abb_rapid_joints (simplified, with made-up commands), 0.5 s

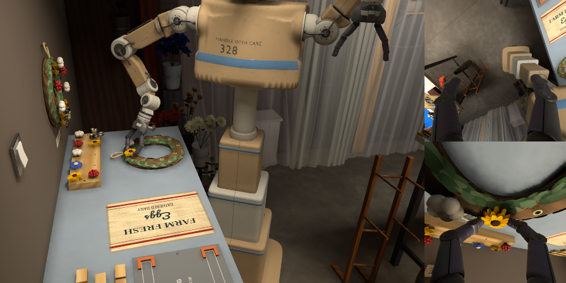R joints 0 68 -93 104 41 -45 5, 156 -476 903, 43 -26 -86, 51 86 0, 40, tips 0 -28 145, 0 28 146. L joints -2 146 25 110 -79 58 -139, 272 386 1442, 0 0 -100, 0 -100 0, 126, tips 0 75 146, 0 -74 147. Torso joints 749. Base. Camera 1487 227 1719, -86 -21 -46, -25 97 3
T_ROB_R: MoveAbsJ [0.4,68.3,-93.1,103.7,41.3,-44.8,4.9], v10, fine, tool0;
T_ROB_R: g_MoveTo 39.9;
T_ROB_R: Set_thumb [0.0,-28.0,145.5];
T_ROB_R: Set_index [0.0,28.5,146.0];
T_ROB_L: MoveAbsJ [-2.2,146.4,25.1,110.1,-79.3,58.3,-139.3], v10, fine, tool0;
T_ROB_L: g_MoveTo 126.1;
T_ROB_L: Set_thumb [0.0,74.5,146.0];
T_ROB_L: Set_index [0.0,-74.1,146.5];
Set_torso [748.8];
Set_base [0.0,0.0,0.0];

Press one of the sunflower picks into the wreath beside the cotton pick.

T_ROB_R: MoveAbsJ [0.3,69.6,-93.0,105.9,41.3,-45.3,4.3], v20, fine, tool0;
T_ROB_R: g_MoveTo 25.0;
T_ROB_R: Set_thumb [0.0,3.8,131.9];
T_ROB_R: Set_index [0.0,-16.0,123.6];
T_ROB_L: MoveAbsJ [-2.0,146.4,25.0,110.2,-79.4,58.4,-139.4], v10, fine, tool0;
